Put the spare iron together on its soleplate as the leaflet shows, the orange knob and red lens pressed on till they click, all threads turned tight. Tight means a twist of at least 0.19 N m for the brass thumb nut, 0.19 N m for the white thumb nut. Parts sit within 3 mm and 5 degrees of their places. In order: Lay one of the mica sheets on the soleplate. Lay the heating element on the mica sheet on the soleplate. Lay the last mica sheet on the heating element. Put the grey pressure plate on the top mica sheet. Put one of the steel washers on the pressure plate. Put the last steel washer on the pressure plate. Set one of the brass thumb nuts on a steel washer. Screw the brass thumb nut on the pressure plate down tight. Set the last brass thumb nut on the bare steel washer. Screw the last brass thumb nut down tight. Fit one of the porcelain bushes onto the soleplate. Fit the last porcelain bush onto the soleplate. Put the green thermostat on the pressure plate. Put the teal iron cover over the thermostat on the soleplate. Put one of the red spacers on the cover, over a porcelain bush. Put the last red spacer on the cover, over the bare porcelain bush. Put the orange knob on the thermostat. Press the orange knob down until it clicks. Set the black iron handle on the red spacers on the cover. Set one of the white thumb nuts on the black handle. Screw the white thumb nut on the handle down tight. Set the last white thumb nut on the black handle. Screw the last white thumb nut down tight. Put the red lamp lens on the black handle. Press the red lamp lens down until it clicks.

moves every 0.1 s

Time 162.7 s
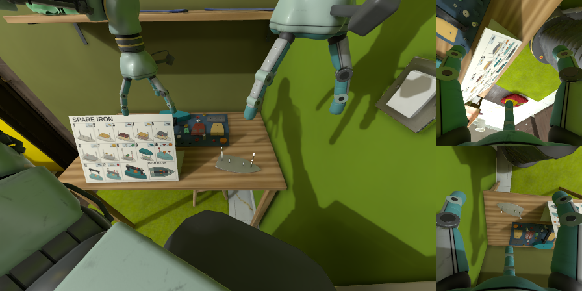C545 R529531311500600500409500542142t500418647i571541647m429541647e552470243 L446559358500600500590500457142t500582647i571459647m429459647e399493300

R498501499 L499502499
L500497493
R498501499 L503491485
L509482471e507491495
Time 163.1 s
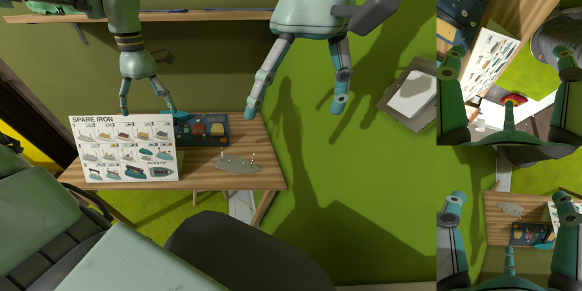C545 R529531311500600500409500542142t500418647i571541647m429541647e552470243 L447557355500600500591500458142t500582647i571459647m429459647e399493299

L515473458e505489490
L518468450e505488487
L519466448e506488489
L516471455e509488493
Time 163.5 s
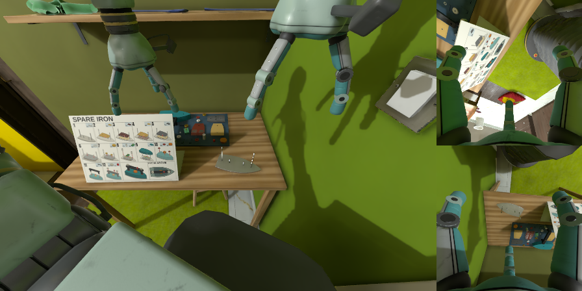C545 R529531311500600500409500542142t500418647i571541647m429541647e552470243 L454546339500600501590501457142t500582647i571459647m429459647e396490292

L512478465e512488496
L506488479e515488499
hold
L498499497
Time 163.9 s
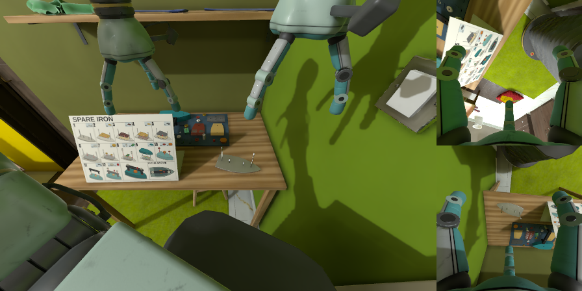C545 R529531311500600500409500542142t500418647i571541647m429541647e552470244 L457541332500600500591500458142t500582647i571459647m429459647e396489289

L497500499
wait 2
L498501499
hold
L498501499500500499500
L498501498500500498500
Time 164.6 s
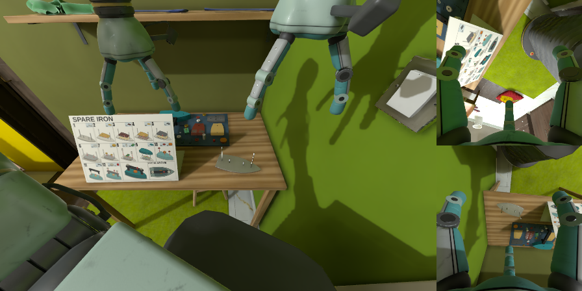C545 R529531311500600500409500542142t500418647i571541647m429541647e552470244 L457541332500600500591500458142t500582647i571459647m429459647e396489289

L498501497499499496500
L498502496498499495500e508496505
L499502495497498493500e506496504
L500501495497498491500e504497502
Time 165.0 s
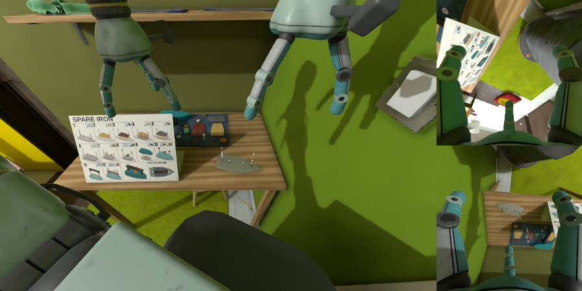C545 R529531311500600500409500542142t500418647i571541647m429541647e552470243 L457542331505600498591494458142t500582647i571459647m429459647e394490288

L502501494497497488500e500501502
L503500493496497486500e498503501
L504499492495496483500e496504500
L505497492495496481500e494505500
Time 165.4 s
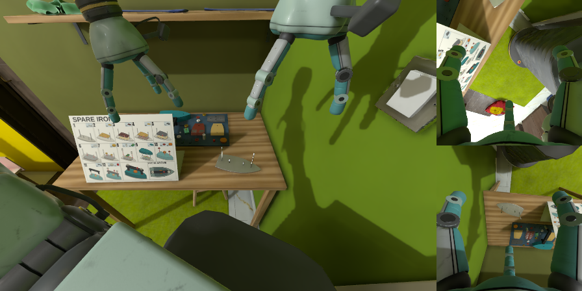C545 R529531311500600500409500542142t500418647i571541647m429541647e552470244 L460541329521598494590478462142t500582647i571459647m429459647e389493286

L507496492495495479500e492507500
L508494492494494477500e491509500
L509491493493493475500e490511500
L510487494492492473500e490513500
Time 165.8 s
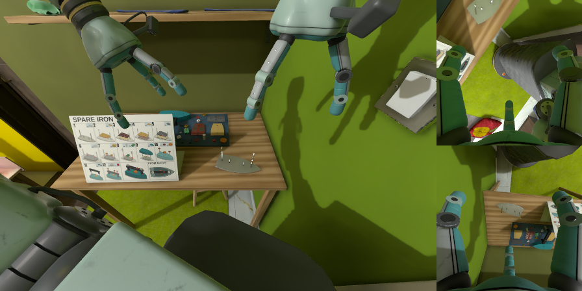C545 R529531311500600500409500542142t500418647i571541647m429541647e552470244 L464539326547588490583453471142t500582647i571459647m429459647e382499283

L510483495491492471500e489515501
L510479497490491469500e488518501
L509475500489490468500e488519502
L507471503488489466500e488522504
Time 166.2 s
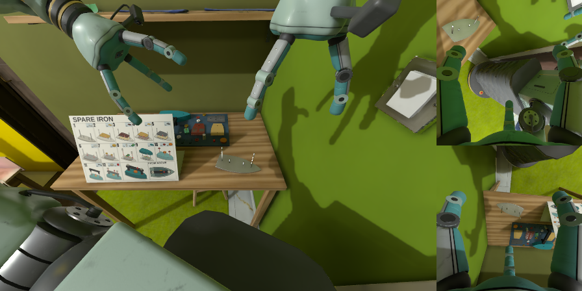C545 R529531311500600500409500542142t500418647i571541647m429541647e552470244 L470531325576564487563423486142t500582647i571459647m429459647e375508280

L504468506486488465500e489523505
L501465510484488465500e489525507
L497465514481487465500e490527508
L493465518479487465500e492528511
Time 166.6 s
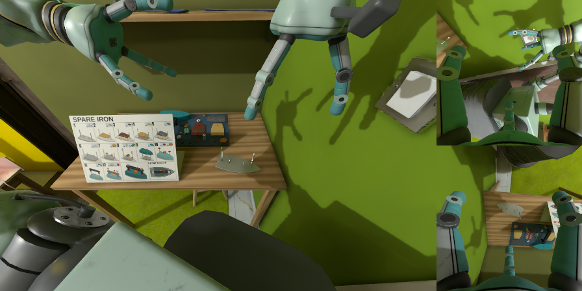C545 R529531311500600500409500542142t500418647i571541647m429541647e552470244 L472518329596526491527404508142t500582647i571459647m429459647e368520279

L489468523476487465500e494530514
L486472528474488466500e495532517
L485478532471489467500e498535523
L485485536468491469500
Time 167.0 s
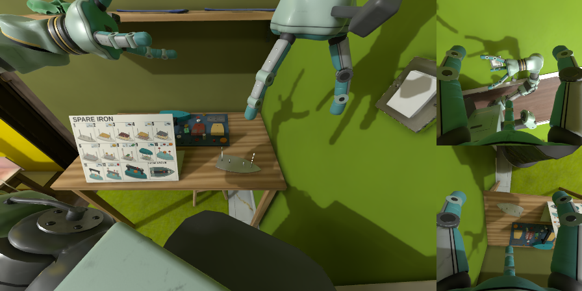C545 R529531311500600500409500542142t500418647i571541647m429541647e552470244 L469506339599484505484409538142t500582647i571459647m429459647e365531281

L488494538465493472500
L492504540462495475500e506540534
L499513540461497478500e509543538
L506522539459499481500
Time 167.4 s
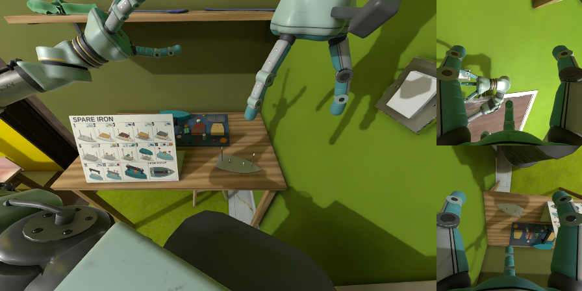C545 R529531311500600500409500542142t500418647i571541647m429541647e552470244 L467503355588461525455443569142t500582647i571459647m429459647e365542287

L516530536458502484500
L526537531457505488500
Re508504508 L536542524457508492500e526537549
L544547513457510496500e529533549
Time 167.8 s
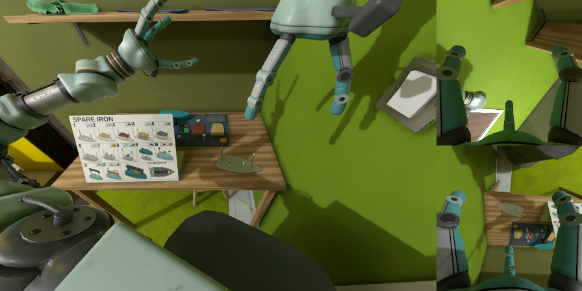C545 R529531311500600500409500542142t500418647i571541647m429541647e552470243 L474514368584464541453492588142t500582647i571459647m429459647e369552298

Re507504508 L551552503461511503500e531524546
L552561501473508515500e534518546
L550571498486506527500e535513544
L546574495496507535500e538508544
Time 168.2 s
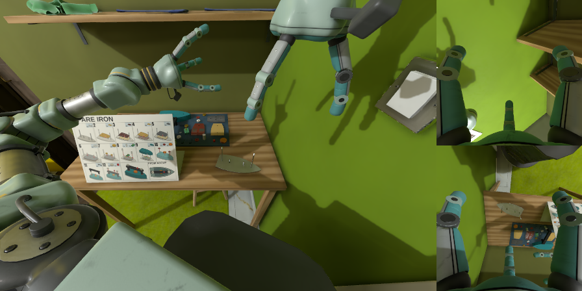C545 R529531311500600500409500542142t500418647i571541647m429541647e552470243 L493535370591491541461519590142t500582647i571459647m429459647e377558310

L539574491501509537500e537503540
L533572485504512538500e537499538
L527568479506515538500e537494536
L520565475507518538500e540492535
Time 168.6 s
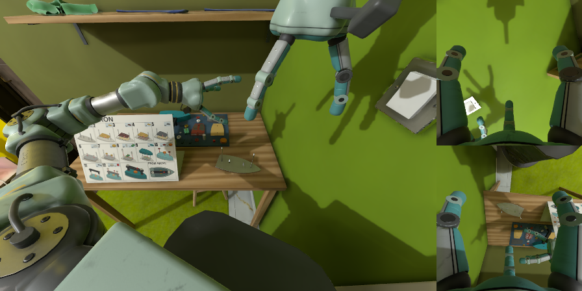C545 R529531311500600500409500542142t500418647i571541647m429541647e552470243 L506561365590531530469500595142t500582647i571459647m429459647e386558320

L513559473507520537500e539490533
Re507503508 L506554472508522535500e539487530
Re507504508 L499549472508523534500e538484527
L493543474508524532500e536482524
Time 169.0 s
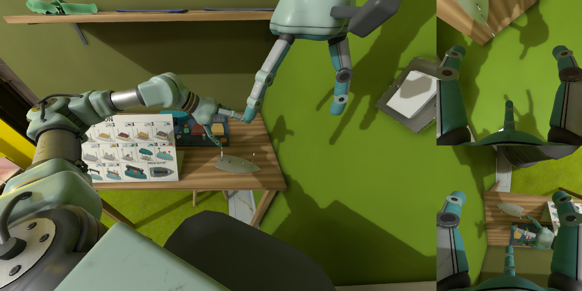C545 R529531311500600500409500542142t500418647i571541647m429541647e552470243 L510581355575565513497483599142t500582647i571459647m429459647e395554328

L488537476508524531500e535480522
L484532479508524529500e535481520
L481527482507524527500e535480518
L479521485506523526500
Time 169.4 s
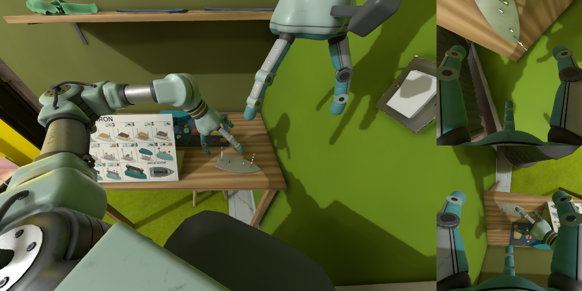C545 R529531311500600500409500542142t500418647i571541647m429541647e551470243 L505593347550587502532479592142t500582647i571459647m429459647e403547332

L477517488505522524500
L477513491505521522500e531483513
L478510493504519520500e528482511
L479507495504517518500e527483510
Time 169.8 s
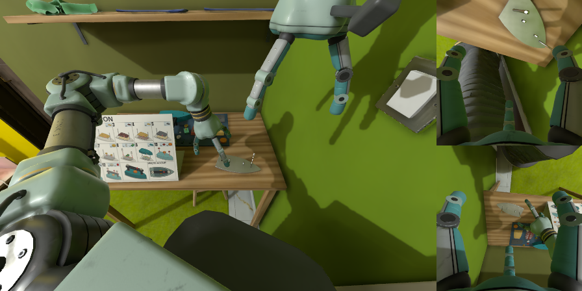C545 R529531311500600500409500542142t500418647i571541647m429541647e551470243 L497599343524597498560487579142t500582647i571459647m429459647e409542335

L480504496503515516500e525483508
L482503497502514514500
L484502498502512511500
L487501499501509509500
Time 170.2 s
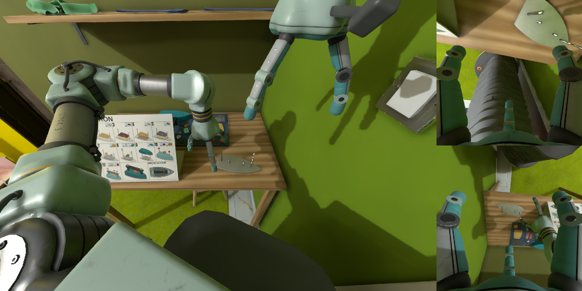C545 R529531311500600500409500542142t500418647i571541647m429541647e551470243 L490600342507600498574496567142t500582647i571459647m429459647e413537336

L489500499501507507500
L492500500501505506500
L494501499
hold
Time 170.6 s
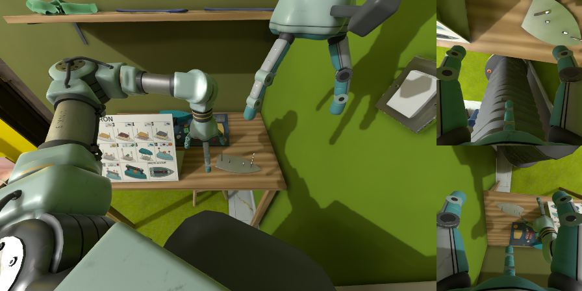C545 R529531311500600500409500542142t500418647i571541647m429541647e551470243 L487599342499600499579501562142t500582647i571459647m429459647e415535336

hold
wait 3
L498501499
L497501499
hold
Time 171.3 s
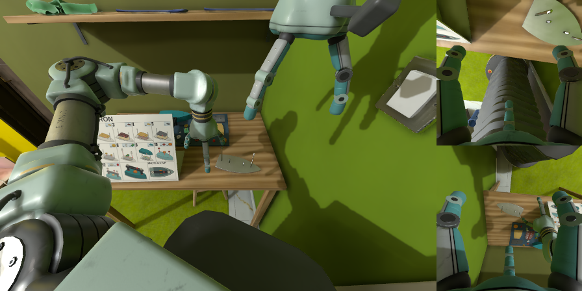C545 R529531311500600500409500542142t500418647i571541647m429541647e551470243 L487600342499600499579501562142t500582647i571459647m429459647e415535336

hold
hold
L497501499500499500500t500499500i499500500m501500500
L491500500500490500500t500491500i492505500m508505500
L483498501500479500500t500488500i490506500m510506500
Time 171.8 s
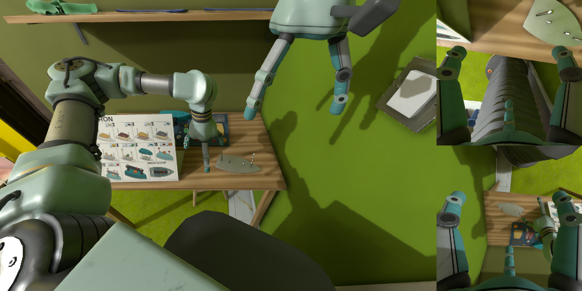C545 R529531311500600500409500542142t500418647i571541647m429541647e551470243 L486600342499600499577501564142t500579647i568460647m432460647e414535336

L474496503500466500500t500489500i490506500m510506500
L469494503500458500500t500492500i491505500m509505500
L466494503501454500500t500494500i490505500m510505500
L465494503501452500500t500495500i490505500m510505500e484486487
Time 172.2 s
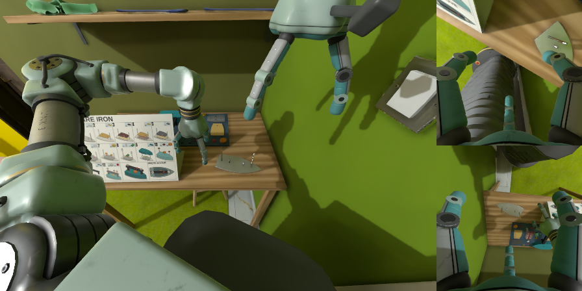C545 R529531311500600500409500542142t500418647i571541647m429541647e551470243 L477598344499600499541501591113t500566647i555468647m445468647e405533331

L465494504501452500500t500495500i497502500m503502500e485488487
L465493504500452500500t500493500i497502500m503502500
L465494504500453500500i500501500m499500500
L465494504500452500500t500494500i486508499m514508499
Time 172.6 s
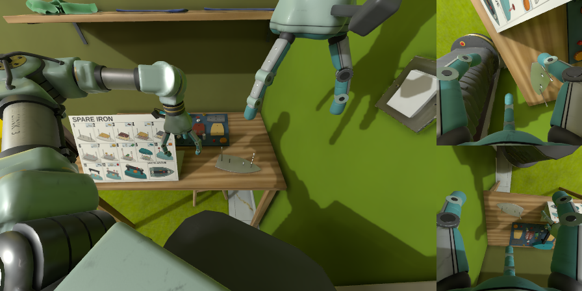C545 R529531311500600500409500542142t500418647i571541647m429541647e551470243 L465595345500600500485500599101t500558647i550471647m450471647e395531324

L465494504500452501500t500501500i498501500m502501500
L466494503500454501500t500497500i495503500m505503500
L471495503500461501500t500499500i505497500m496498500
L477496502501469500500i503498500e497500497
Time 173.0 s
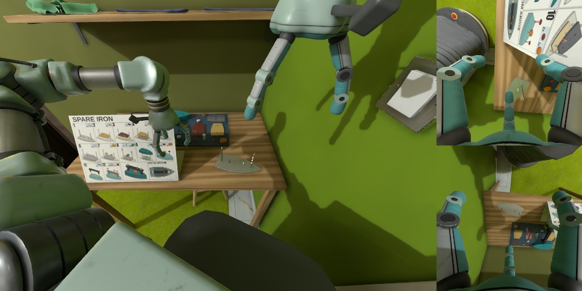C545 R529531311500600500409500542142t500418647i571541647m429541647e552470243 L454593346500600499435500576090t500556647i545474647m455474647e387532317

L486498501500482500500e503500503
L492499500500491500500
hold
hold
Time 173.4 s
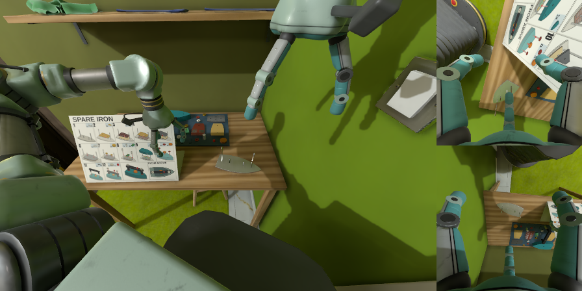C545 R529531311500600500409500542142t500418647i571541647m429541647e552470243 L451592347500600500423500564094t500556647i548472647m453473647e385534315

hold
R498499499 L498499499
R498493499e508496508 L498494499e512485509
R498484499e508487508 L498485499e512476510
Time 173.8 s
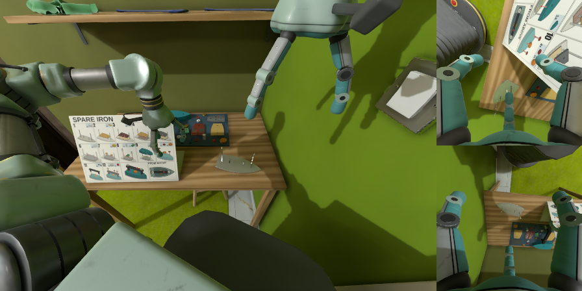C545 R529530311500600500409500542142t500418647i571541647m429541647e552471243 L451592347500600500424500564094t500556647i548472647m453473647e385534315

R498475499e508479508 L499475499e512467509
R498469499e508477508 L498469499e512464509
R498470499e508478508 L498470499e512464509
R498472499e508478508 L498472499e512466509
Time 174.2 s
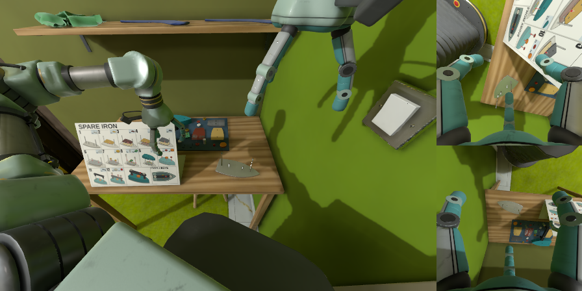C545 R529529311500600500409500542142t500418647i571541647m429541647e551471243 L451590347500600500424500565094t500556647i548472647m453473647e385534315

R498475499e508478508 L498475499e512467510
R498476499e508478508 L498476499e512467510
R498477499e508478509 L498477499e512467510
R498481499e509478509 L498480499e512469510
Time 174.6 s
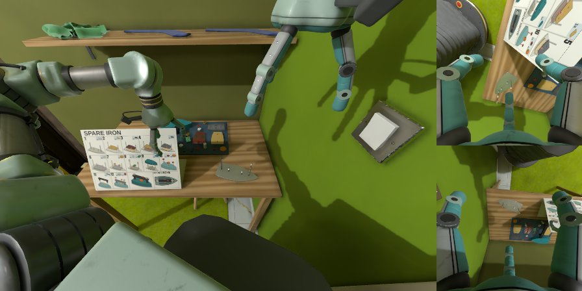C545 R529529310500600500409500542142t500418647i571541647m429541647e551471243 L451591347500600500424500565094t500556647i548472647m453473647e385534315

R498488499e509484509 L498487499e512475510
Re509494509
L497501499
hold
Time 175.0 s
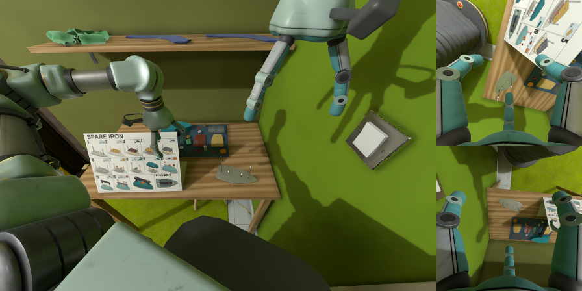C545 R529531310500600500409500542142t500418647i571541647m429541647e551470243 L451593347500600499424500565094t500556647i548472647m453473647e384534315

hold
hold
hold
B504504498
B512513494
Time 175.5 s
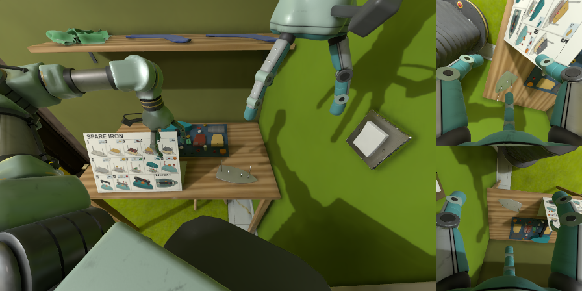C544 R529531310500600500409500542142t500418647i571541647m429541647e551470244 L451592347500600500424500565094t500556647i548472647m453473647e384534316

B523524488
B533534483
B540540480
B542543479
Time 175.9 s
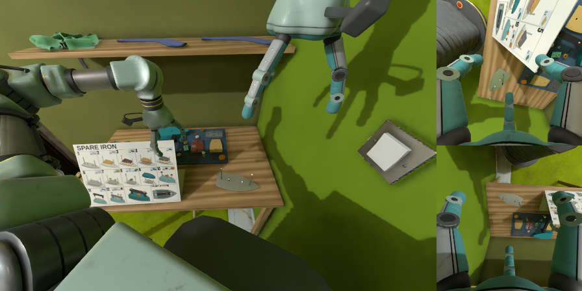C544 R528531312500600500409500542142t500418647i571541647m429541647e550471246 L450592348500600500424500564094t500556647i548472647m453473647e384534317

B541542479
B535537481
B527528485
B516517491
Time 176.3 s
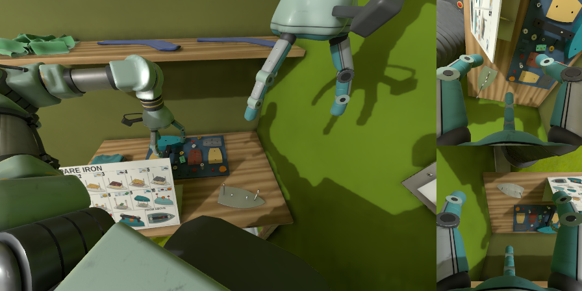C545 R529531310500600499409500542142t500418647i571541647m429541647e552470241 L452593346500600499424500565094t500556647i548472647m453473647e385533313

hold
hold
R498500496
hold
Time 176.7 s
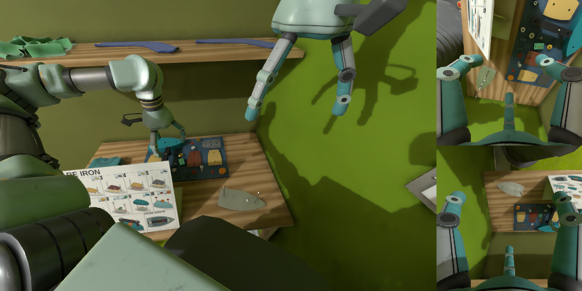C545 R529530310500600500409500542142t500418647i571541647m429541647e552470242 L451592346499600500424500565094t500556647i548472647m453473647e384534315

hold
hold
hold
hold
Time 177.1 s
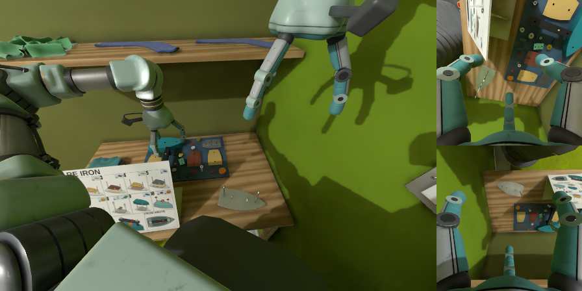C545 R529531311500600500409500542142t500418647i571541647m429541647e551470243 L451593347500600499424500565094t500556647i548472647m453473647e385534314

hold
hold
hold
hold
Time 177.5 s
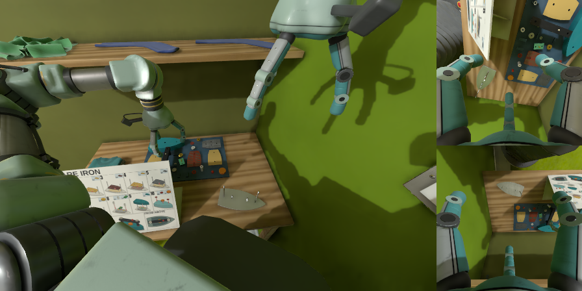C545 R529531310500600500409500542142t500418647i571541647m429541647e551470243 L451592347500600500424500565094t500556647i548472647m453473647e384534315

R498502500 L494506503500490500500
L489511506500479500500
L482517510500466500500e504506506
L478520512500458500500e502510505
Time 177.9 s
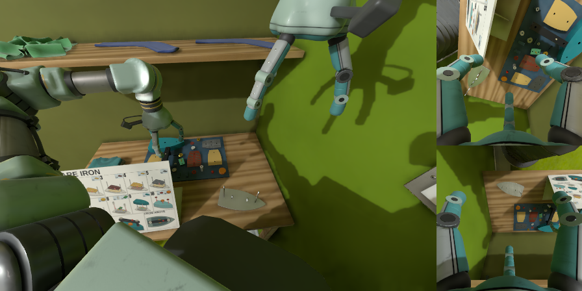C545 R529531310500600500409500542142t500418647i571541647m429541647e551470243 L449595349500600500412500548094t500556647i548472647m453473647e383535314

L476522514501454500500e501514505
L476522515501452500500
L476522515501452500500
L476522515500452500500
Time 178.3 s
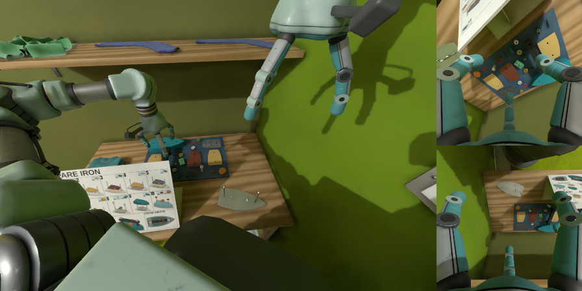C545 R529531310500600500409500542142t500418647i571541647m429541647e552470243 L441602354500600500400500493094t500556647i548472647m453473647e380542312

L475522515500453500500e504507506
L476522515500453500500e505506507
L476523515501453500500e505506507
L476523515501452500500e506505508
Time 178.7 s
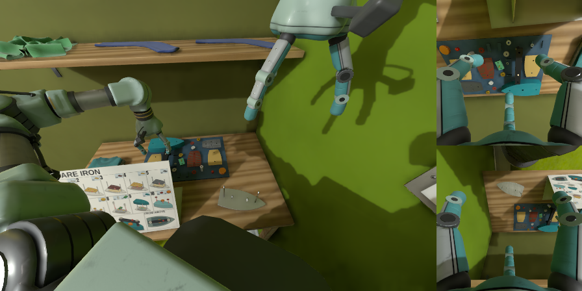C545 R529531310500600500409500542142t500418647i571541647m429541647e552470243 L433610359500600500420499441094t500556647i548472647m453473647e378546311

L476523515501452500500
L476522515500452500500
L476522515500453500500
L476522515500453500500
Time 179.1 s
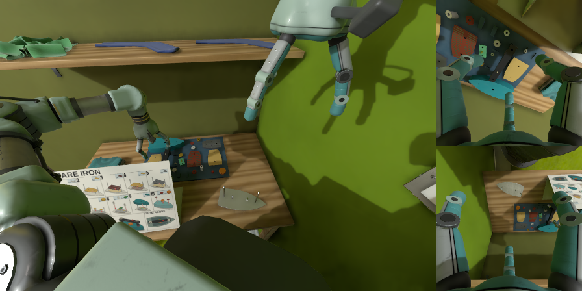C545 R529531310500600500409500542142t500418647i571541647m429541647e552470243 L426618365500600499465499406094t500556647i548472647m453473647e378549310

L476523515501453500500
L476523515501453500500
L476523515501452500500
L476522515500452500500
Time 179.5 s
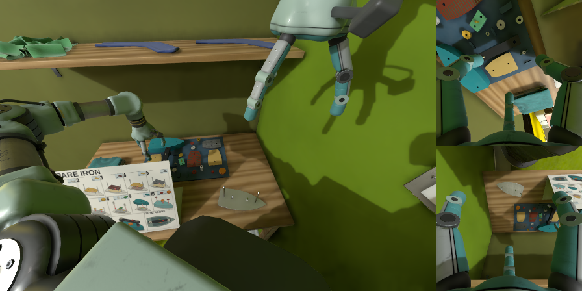C545 R529531310500600500409500542142t500418647i571541647m429541647e552470243 L418625370500600500522500402094t500556647i548472647m453473647e378550311

L477522515500452500500
L477522515500453500500e513506516
L476523514501453500500
L476523514501453500500
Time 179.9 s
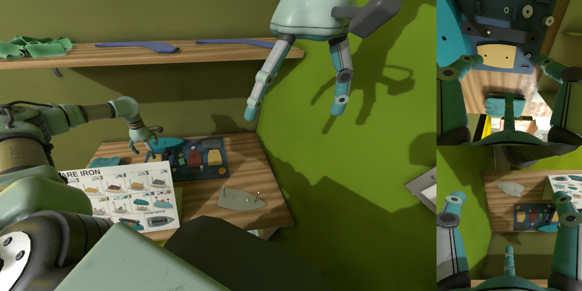C545 R529531310500600500409500542142t500418647i571541647m429541647e552470243 L410633376500600499571500430094t500556647i548472647m453473647e380553313

L476523515501453500500
L477523515500453500500
L478526514500456500500
L481530512500461500500
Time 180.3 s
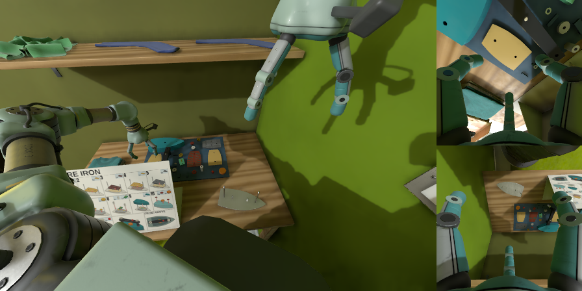C545 R529531310500600500409500542142t500418647i571541647m429541647e552470243 L402641381500600499598500479094t500556647i548472647m453473647e383555317

L487531508501474500500
L493529504
L497520500
hold
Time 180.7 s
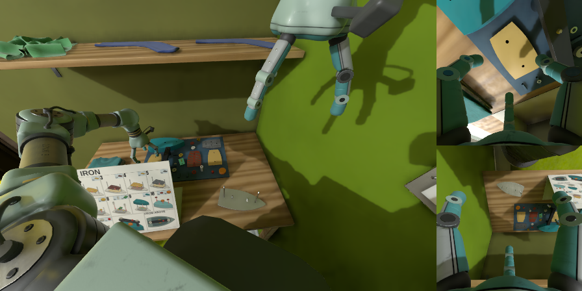C545 R529531310500600500409500542142t500418647i571541647m429541647e552470243 L399650383500600500600500502094t500556647i548472647m453473647e387559320

hold
hold
hold
L501510499
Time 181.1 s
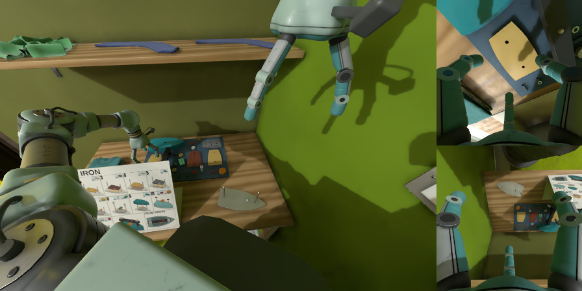C545 R529531310500600500409500542142t500418647i571541647m429541647e552470243 L399651383500600500600500502094t500556647i548472647m453473647e387559320

L503519498
L504528497
L503529498
L502526499
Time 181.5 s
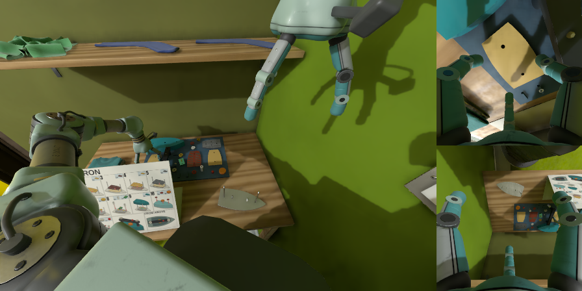C545 R529531310500600500409500542142t500418647i571541647m429541647e552470243 L401659383500600500600500502094t500556647i548472647m453473647e389562322

L500520499500500500500
L499512499
hold
hold
hold
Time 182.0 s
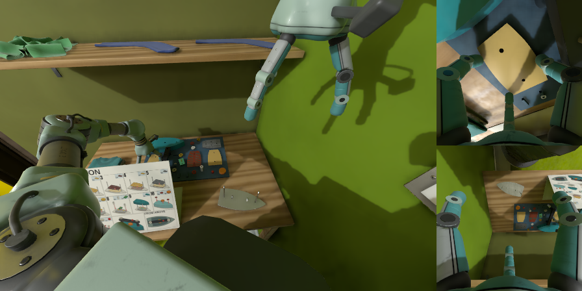C545 R529531310500600500409500542142t500418647i571541647m429541647e552470243 L401663383500600500600500502095t500556647i548472647m452473647e391565323

hold
Lm499499500
Lt500496500i497502500m503502500
Lt500488500i490506500m510506500
hold
Lt500489500i491505500m509505500
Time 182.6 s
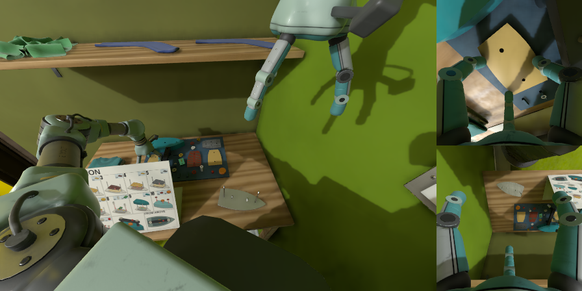C545 R529531310500600500409500542142t500418647i571541647m429541647e552470243 L401663383500600500600500502084t500551647i542474647m458474647e391565323

Lt500496499i495504499m505504499
Lt500488498i485510497m515510497
Lt500480496i476515494m524516494
Lt500477496i475516493m525516493
Lt500477496
